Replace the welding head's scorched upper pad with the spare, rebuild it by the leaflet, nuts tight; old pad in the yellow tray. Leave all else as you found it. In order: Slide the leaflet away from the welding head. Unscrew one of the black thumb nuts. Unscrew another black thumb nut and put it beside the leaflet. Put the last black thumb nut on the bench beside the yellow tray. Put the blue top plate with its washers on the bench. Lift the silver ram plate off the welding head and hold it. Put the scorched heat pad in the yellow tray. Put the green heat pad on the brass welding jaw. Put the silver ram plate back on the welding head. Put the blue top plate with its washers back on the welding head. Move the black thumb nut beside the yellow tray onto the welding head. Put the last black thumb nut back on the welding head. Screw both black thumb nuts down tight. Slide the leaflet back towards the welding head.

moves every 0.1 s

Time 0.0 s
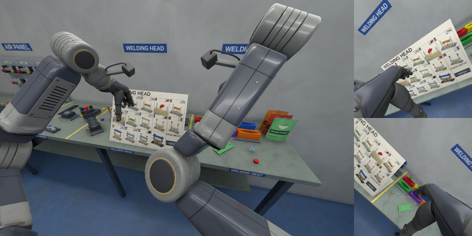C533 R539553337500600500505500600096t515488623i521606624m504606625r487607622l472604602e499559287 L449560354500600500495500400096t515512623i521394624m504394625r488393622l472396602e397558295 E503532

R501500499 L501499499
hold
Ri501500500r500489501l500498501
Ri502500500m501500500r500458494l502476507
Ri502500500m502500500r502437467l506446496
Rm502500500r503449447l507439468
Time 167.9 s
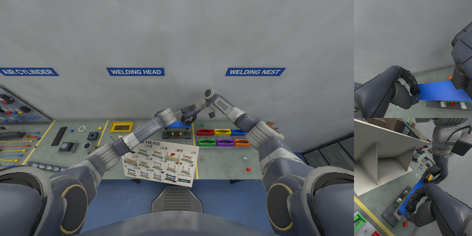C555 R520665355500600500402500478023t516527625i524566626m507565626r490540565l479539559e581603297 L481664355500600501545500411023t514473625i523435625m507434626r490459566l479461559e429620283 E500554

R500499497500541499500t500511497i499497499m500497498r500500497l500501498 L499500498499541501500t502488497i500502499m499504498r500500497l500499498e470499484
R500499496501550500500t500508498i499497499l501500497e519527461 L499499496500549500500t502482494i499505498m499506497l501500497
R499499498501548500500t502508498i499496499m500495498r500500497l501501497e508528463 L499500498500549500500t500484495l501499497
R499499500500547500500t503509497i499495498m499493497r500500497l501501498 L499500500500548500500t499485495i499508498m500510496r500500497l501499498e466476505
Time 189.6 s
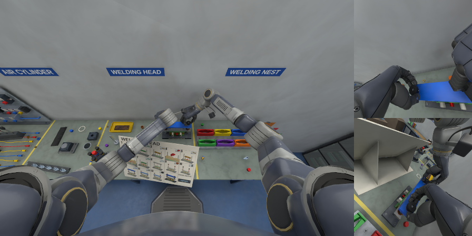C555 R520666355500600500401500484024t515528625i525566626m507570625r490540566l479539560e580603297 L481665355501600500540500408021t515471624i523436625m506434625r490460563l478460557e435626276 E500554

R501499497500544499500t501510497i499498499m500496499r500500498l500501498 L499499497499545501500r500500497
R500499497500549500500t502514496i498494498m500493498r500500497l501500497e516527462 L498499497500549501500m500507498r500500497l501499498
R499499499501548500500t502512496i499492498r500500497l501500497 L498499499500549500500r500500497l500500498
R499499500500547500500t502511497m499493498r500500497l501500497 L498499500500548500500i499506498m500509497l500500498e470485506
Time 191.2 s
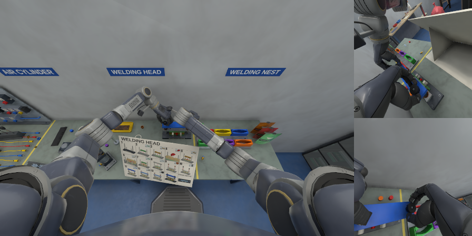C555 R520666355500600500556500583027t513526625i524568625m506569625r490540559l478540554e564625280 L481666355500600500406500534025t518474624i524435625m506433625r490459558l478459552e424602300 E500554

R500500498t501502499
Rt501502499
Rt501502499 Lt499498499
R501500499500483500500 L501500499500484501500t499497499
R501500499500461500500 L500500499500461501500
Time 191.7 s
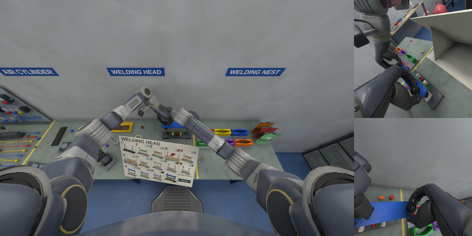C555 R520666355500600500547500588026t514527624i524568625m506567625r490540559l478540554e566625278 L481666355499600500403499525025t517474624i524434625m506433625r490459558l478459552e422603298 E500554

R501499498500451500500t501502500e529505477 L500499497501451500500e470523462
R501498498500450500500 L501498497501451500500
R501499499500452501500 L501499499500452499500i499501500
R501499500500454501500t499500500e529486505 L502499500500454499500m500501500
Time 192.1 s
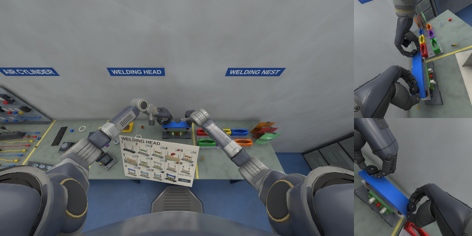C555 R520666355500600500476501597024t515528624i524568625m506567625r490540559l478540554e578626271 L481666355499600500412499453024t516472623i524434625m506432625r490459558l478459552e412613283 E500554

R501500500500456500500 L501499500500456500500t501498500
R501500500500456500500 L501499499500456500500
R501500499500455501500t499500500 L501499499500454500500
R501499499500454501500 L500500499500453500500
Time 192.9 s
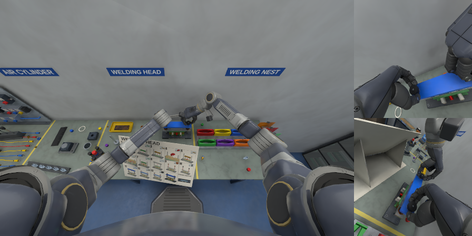C555 R520666355501600500401501490023t515529624i524567626m506568626r490540565l479539558e582606295 L481665355501600501533500406023t516473624i524435625m506434626r490460564l479461558e431626276 E500554

R499498499500501501500t502513496i499493498m500492497r500500497l500501498 L500500498499500501500t501483495i499506498m500506497r500499497l500500498
R500499498500537500500t500515495r500500497l501500497e523516473 L499500498499537501500r500500497l501500497e477502485
R500498497501549499500t500516495i499491497m500493497r500500497l501501498 L498499497500549501500t502484495i499505499m500508497r500500497l501499498
R499499498501549500500r500500497l501501498 L498499498501549500500r500500497l501499498e469494490
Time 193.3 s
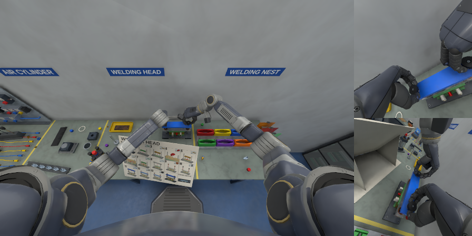C555 R520666355501600500403501522020t514531623i524566625m506566625r490540562l479539556e587610288 L481665355500600500503500400019t517470624i523437625m506434625r490460561l479461556e426626273 E500554

R499499500500547500500t503514496m500491497l500500498 L499500500500548500500t499486496i499507498l500500498
R499498500500545500500r500500497l500500498 L499500500500546500500r500499497l500500498
R499498500501544500500 L499500499500545500500
R499498500501545500500r500501498l500501498 L499500499500546500500t498485495i499505498r500499498l500499498
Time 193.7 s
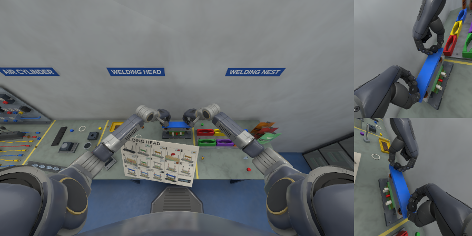C555 R520666355501600499439501579020t514530624i524565625m506565625r490540558l479540553e587619276 L481666355499600500438500422019t518470624i523438625m506435625r490459558l479460553e414619276 E500554

R500498500501546500500 L499500500500547500500
R500498500501547500500 L499500500500547500500
R500498500500548500500t502514496i499494499m500494498r499501499l500501499 L499500501500548499500t498486496i500504499m500507498r500499499l500499499
R501499500500550500500t501507498i499497499m500497499e470499520 L500500501499551499500t499494499i500502500m500503499
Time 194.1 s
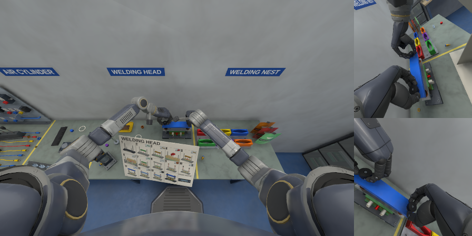C555 R520666355499600499506501600020t514530624i524565625m506565625r490541557l478541552e574626273 L481666355499600500402499481019t518470624i523437624m506435624r490459557l479459552e414609289 E500554

R501499500500552499500t500499500i500501500m500501500r500500501l500500501 L501499501500552500500t500501500i499500500m500499500r500500501l500500501
R501498500500522499500t500498500i500502500m500502500r501499501l500499501 L501499501500522499500t500502500i499499500m500498500r500501501l500501501
R501499500500478499500t500498500i500503500m500503500 L501500500500478499500t499502500i500498500m500498500
R501499498500454500500t501500500i500501500m500501500e529503480 L501499498501455500500
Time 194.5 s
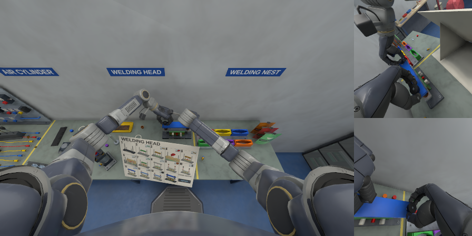C555 R520666355500600500531500595027t515525624i524567625m506567625r491540558l478541553e570626276 L481666355499600500400499506024t518473624i523434625m506433625r491459558l478459552e418606293 E500554

R501499496500450500500 L501497497501451500500e482525463
R501499498500451500500 L501498498500452499500
R500500500500453500500t500499500r500500502l500500502e530485505 L501499500500454499500
R500501500500453501500 L501500500500454500500e510522475
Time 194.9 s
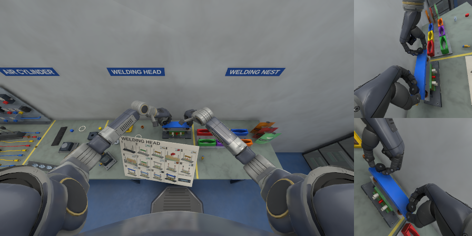C555 R520666356501600500460501592026t515527624i524567625m506567625r491540558l478540553e583623274 L481666355500600500421500438025t518473624i524434625m506432625r491459558l478459552e413616279 E500554

R501501499500453501500 L501499500500454500500i500501500m500501500
R501500499500454501500i500501500m500501500r499500503l500500502 L500499500500454500500
R501499499500454500500r499500504 L500500499500454501500
R500498499500453501500r499500504 L500500498500453501500
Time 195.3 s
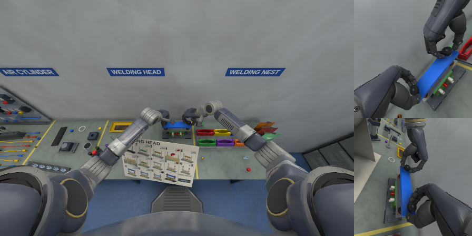C555 R520666355502600500410501544027t515526624i524568625m506568625r490540562l478540556e589612284 L481665355501600500479500402025t517474624i524435625m506433625r491459558l478459552e423625271 E500554

R500499499499451501500t500505500i500501500m500496500r500500504l501499504 L499500499500451501500t498500500i500499501m500501501r499501509l501502507e528503515
R499499499499448500500 L498501499500447501500t498495499i500501500m500502500r499501508
R498498500500463501500t500502500i499499500m501500500 L499500499500462501500t499488497i499505499m500506498r500499503l501500503
R499499499500505501500t501505499i499497500m500499499r500500499l501500500 L500500498500505501500t501483495i499508498m500507497r500500497l501499498e497499500
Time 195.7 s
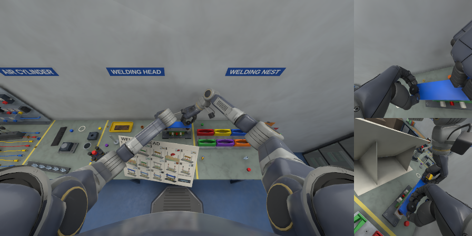C555 R520666355500600500403500478024t515528625i524569625m506566625r490540566l479539559e580603298 L481665355500600500545500411022t515472624i524436625m506434625r490460564l479461558e435625277 E500554

R501499497501539500500t501512496i499494499m500497498r500500497l500500497 L499500498500539501500t501486496i499506498r500500497
R500499495501549500500t501514495i499493498m500494497l501500497e521526461 L498499497500549500500t501485496r500500497l500500498
R499499498500549500500i499492498r500500497e509526464 L499499498500550500500m500506498r500500497l500500498
R498499499500547500500t503513496i499491498m500491497r500500497l501501498 L499499500500549500500i499506498m500508497l500500498
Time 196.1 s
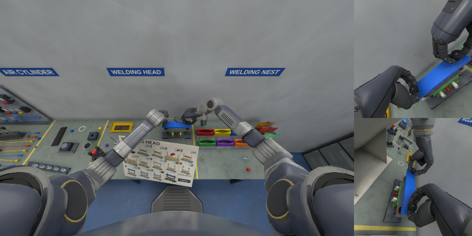C555 R520666355500600499409501542021t513531623i524567625m506567624r490540563l479539557e588613283 L481666355500600500482500402019t517470624i523437625m506434625r490460560l479460555e424626271 E500554

R498498499501546500500t504513497l500500498 L499500500500547500500r500499497l500499498e469480513
R499498500501546500500r500500497l500500498 L499500500500546500500
R499498500501546500500t504514496r500500497l500500498 L499500500500546500500
R499498500501546500500 L499500500500547499500t499486496i499505499m500506498r500499498l500499498
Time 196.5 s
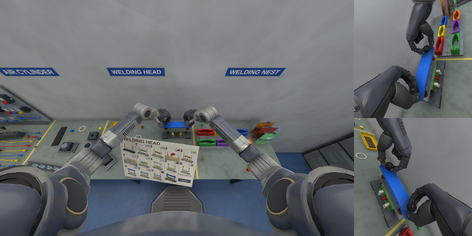C555 R520666355500600500457500590020t514530624i524566625m506565624r490540559l479540554e583623273 L481666355499600500423499436019t517470624i523437624m506435624r490459558l479459553e413616279 E500554

R499498500500547499500m500494498r500501498l500501498 L499500500500548499500
R500498500500548499500t503512497i499494499m500495499 L499500501500548499500t498488497i500504499m500505499
R500499500501551499500t501505499i500498499m500498499r499500500l501500500e471498522 L500500501500551500500t499496499i500502499m500502499r500500501l500500501
R500498500501549499500t500499500i500501500m500501500r500499501l500499501 L501499501500549499500t500501500i500500499m500499500
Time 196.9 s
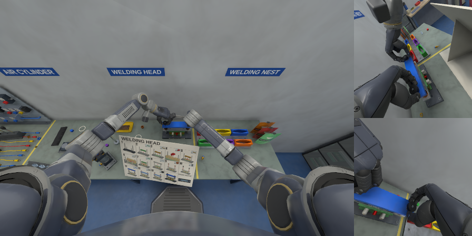C555 R520666355499600499519501598021t515530624i524566625m507565625r490541558l479541552e570626276 L481666355499600500400499494020t517470624i524437625m506435625r490458556l478459551e418606294 E500554

R500498500501513499500t500498500i500502500m500502500 L502499500500514499500t500502500i499498500m500498500
R500499500500471499500 L501500500500472500500l500501501
R501499498500453499500i500501500e528503480 L500499498500453500500m500499500e474520465
R501498497501451500500 L501497497501451499500i500501500
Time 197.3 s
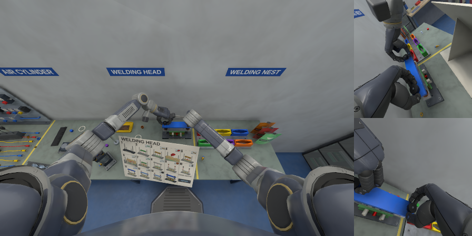C555 R520666355500600500509500600026t515526624i524568625m507567625r490539559l478540553e573627272 L481666355499600500401499484025t518473624i523434625m506433625r490458558l478459553e415609289 E500554

R501499499500452500500 L501498498501453499500
R501500500500454500500e530484508 L502499500500455499500m500501500
R501501500500455500500m500499499 L501500500500455500500i500501499
R502501500500455500500 L501500500500455500500
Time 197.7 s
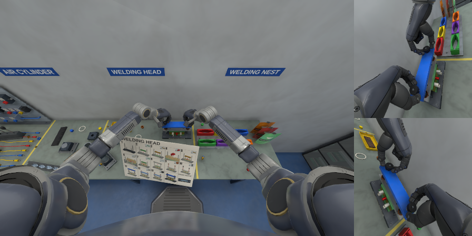C555 R520666355500600500442500582025t515527624i524568625m506567625r490539559l478540553e585621274 L481666355500600500435500424024t517473624i523435625m506433625r490458558l478460553e413618277 E500554

R501500499500454500500 L500499499500454500500
R501499499500453500500 L500499499500453500500
R500499499499453500500 L500500499500453501500e530510505
R500499500500451500500t500503500i500496500m500502501r500501507l500499506 L499501499499451501500t498501500i500500501m500503500r500501509l501501507
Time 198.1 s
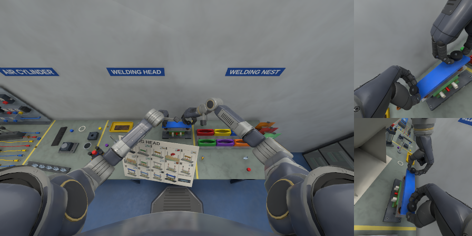C555 R520666355501600500403501525025t515527624i524568625m506568624r490539559l478540553e587610287 L481665355501600500499500400024t517473624i523435624m506433625r490458558l478460553e425626273 E500554

R499499499500448501500t500501500i500499500m500501501 L498501499499447501500m500499500e533495526
R499498499500467501500t501507498i499496499m500497499r499501504l501500504 L499500498500466501500i500501501
R499498499500510500500t501513496i499494498m500493498r499501498l501501498 L500499498500509501500t499498500i500499501m500501500r500500502
R500500497500541500500 L499500497500541501500t500491498i500501499m500505499r500500498l500500498e475504482
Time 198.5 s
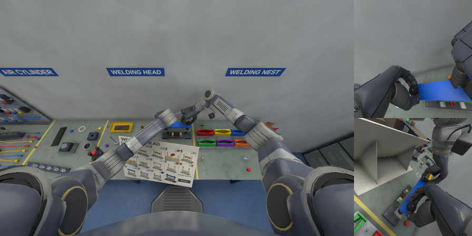C555 R520666355501600499401501489021t515530624i524567625m506566624r490541564l479539558e582605294 L481666355500600500535500406025t516474624i523435625m506433625r490459566l479461560e432625276 E500554

R500499497501549500500t501509498m500497499r500500497 L499499496500550501500t501484496i499505498m500508498r500500497l501500497
R499499498501548500500r500500497l501500498 L499499498500549500500t501484496i499506498m500508497
R499499499500546500500t503510498i499494499m499495499l500501498 L499500500500547500500t500487496i499507498m500510496r500500497l501499497e469485503
R499499499500545500500t503512496i499493498m499494498r500501497l500500498 L499500500500545500500t499489497i500505499m500509497r500500497
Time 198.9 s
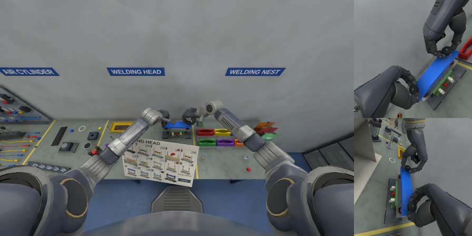C555 R520666355500600499418501558021t514531624i524566625m506567624r490541560l479540555e589615281 L481666355499600500464500407020t517470624i523436624m506434625r490460563l479460556e419623273 E500554

R499499500501544500500t504514496m500493498r500501497l500500498 L499500499500544500500t499487496i500505499l500500498
R499499500501544500500i498493498l500501498 L499500499500544500500t498485496r500500497l500500498
R499499500501544500500t503515496i498492498r500501498l500501498 L499500500499544500500l500500498
R499499500501546499500r500501498e471513500 L499500500499546500500r500500497l500499498
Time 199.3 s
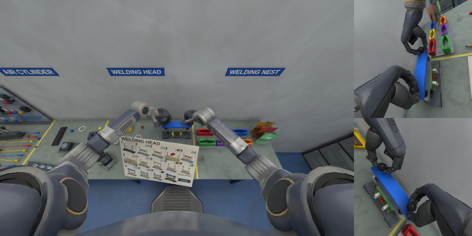C555 R520666355499600500472500596020t515530624i524566625m506565624r490542557l478541552e581624272 L481666355499600500414499449020t517471624i524436625m506435625r491460559l479460554e411612283 E500554

R500499500500548499500t502513496i499493498l500501499 L500500500499548499500t498488497i499504499m500507498
R500499501500550499500t501506498i500497499m500498499r499500500 L500500500499551499500t499495499i500502500m500503499r499500500
R500499501500552499500t500499500i500501500m500501500r500499501l500500501e467493529 L501500500500552500500t500501500i500499500m500499500r500500502l500501501
R500498500501536499500t500498500i500502500m500502500 L502499500500536499500t500502500i500498500m500498500
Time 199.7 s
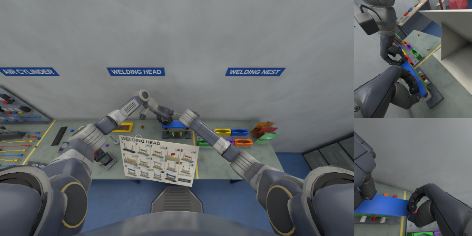C555 R520666355499600499536501593021t514529624i524565625m506566624r490542556l478542551e567625280 L481666355499600500401499512021t518471624i524436625m506434625r490460558l479459553e421603298 E500554

R501498499501515499500t501499500i500502500m500502500 L502499500499515499500
R501499498500503499500i500501500
Ri500499500m500499500 L501498497
Rt501502500m500499500
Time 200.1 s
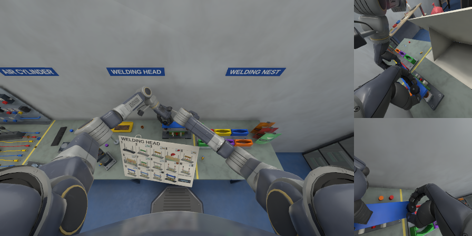C555 R520666355500600501556500583026t514527624i524567625m506567624r490541557l478541552e565624281 L481666355500600500406500535026t518474624i524434625m506433625r491460560l478460554e424601301 E500554

hold
R501500500500491500500 L501499499500491500500t499499499
R501500500499470500500t501502499 L500500499500470501500
R501500498500454500500e529504478 L499500498500454501500t499498499e468520466
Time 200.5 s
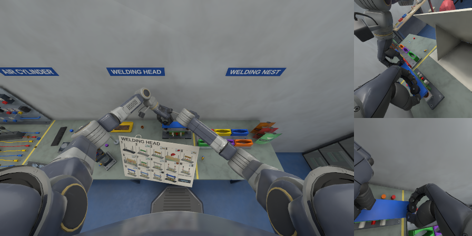C555 R520666355500600499538501592025t515527624i524566625m506567624r490541557l478541552e569625277 L481666355499600500401499514025t517474624i524434625m506433625r491460560l478460554e420604296 E500554

R501499498501450500500 L501499497501450500500t500499500
R501499498501451500500t500503499 L502499497501451500500e489526463
R501499500500452500500 L501499499500453499500
R501499500500453500500t499502500 L501499500500454499500
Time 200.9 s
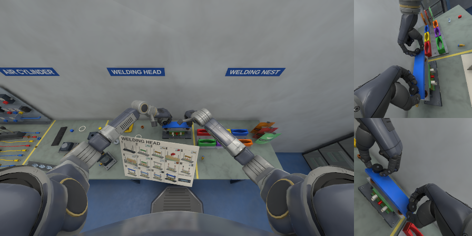C555 R520666355501600500466501594023t516528623i524567625m506567625r490541557l478541552e582623273 L481666355500600500417500444025t517473624i524434625m506432625r491460560l478460554e412615280 E500554

R501500500500455501500 L501499500500455500500
R501500500500456501500 L500499500500455500500
R501499499500456501500 L500500499500455500500t501500500
R501498499500455500500 L500500499500455501500
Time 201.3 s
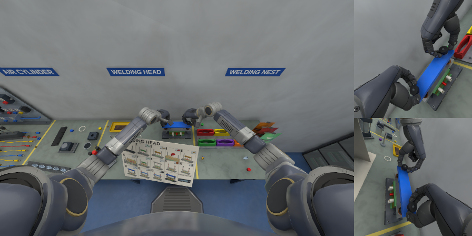C555 R520667355501600500414501552024t515528624i524567625m506567625r490541557l478541552e590613282 L481666355501600500471500404026t517474624i524434625m506432625r491460560l478460554e421624272 E500554

R500498500500454500500r500499505l501498504 L500500499500455501500t499500500m500501500r500500504l500501504
R500499500499451500500t503525491i498487496m499488495r500499507l501498506 L499501499500451501500t498497500i500503500m500504500r499500506l500501506e529500520
R499499499500449501500t506544476i497476491m499478489r500500503l501499503 L499501498499449501500
R499498498500479501500t507548470i496473488m499474487r500501498l500501498 L499500499500479501500m500499500
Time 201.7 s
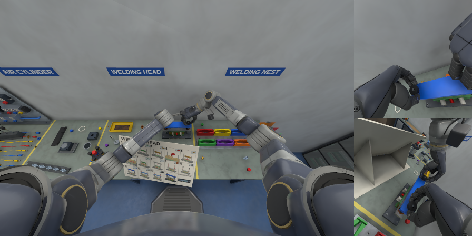C555 R520666355501600500402501481019t516532623i524566625m506566624r490540563l479539557e581604297 L481666355501600500542500409023t515473624i524436625m506434626r490460565l478461559e434625277 E500554

R499499498500522500500t506544474i496475490m499478489l501501498e516508484 L500500498500522501500t502486496i499505498m500507497l501499500
R499499497501546500500t506542475i496477490m499479490r500500497l501501498 L499499496499545501500t504466486i498515495m499517492r500500497l501499498e473502481
R499498498501550500500t505542476m501481491r500501497l501501498e517527460 L498499497500549501500t506453473i497522490m499525487e470497487
R498499499501549500500t504535482i497480493m503484493 L498500499500549500500t504457475l501500497
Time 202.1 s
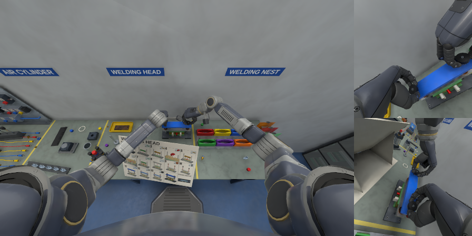C555 R520666355501600499405501531017t515533623i523566625m502564624r490541559l479541554e588611286 L481666355500600500493500400016t518467623i525439624m504435625r490460564l479460558e425626272 E500554

R498499500501548500500t503528488i499484495m503488495r500501497l500500498 L498499500500548500500t502460479i496520492m501525488r500500497
R498498500501546500500t502526489i499485496m503489496l500500498 L497499501500546500500t498468484i495512495m504521490l501500498
R498498500501546500500t502524490i498486496m501489496r499501498 L498499501500546500500t494474488i495509496m505518492r500500497l500500498
R499498500501547501500t502521492i498488496m501491496l500501499 L498499502500547500500t492480492i496507498m504514494r500500497l500500498
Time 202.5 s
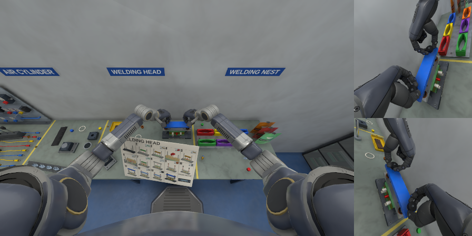C555 R520666355501600499447501585018t514532623i524565625m506565624r490542556l479541551e585621275 L481666355499600500430499428012t521466623i524442623m503435625r490460561l479460555e414618277 E500554

R499498501501547500500t503518494i498490497m500492497 L498500502500547500500t490488496i498503499m503511496l500500498
R499498501501548499500t503516494i498491497r500501500 L497499503500547500500t488493497i500500501m501507497r500499497l500499498
R500498501501549499500t503516495i498492498m500493498e471503514 L497499504500549500500t491497499i500497501m501505499l500499498
R501499501501552500500t504521493i498489497m500491497 L498500504500552500500t493498499i501496501m500504499
